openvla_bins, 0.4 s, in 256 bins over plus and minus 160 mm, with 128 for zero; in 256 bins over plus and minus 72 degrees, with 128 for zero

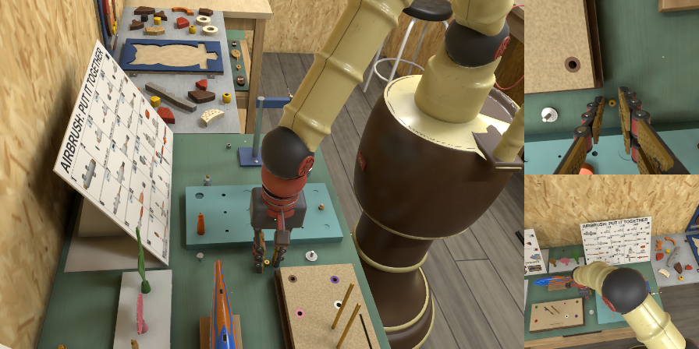R 12 167 837, -10 72 68, -99 -1 -13, 21. Base. Camera 713, 10 -73 -68

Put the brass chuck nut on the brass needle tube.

128 128 128 128 128 128 15 128 128 128
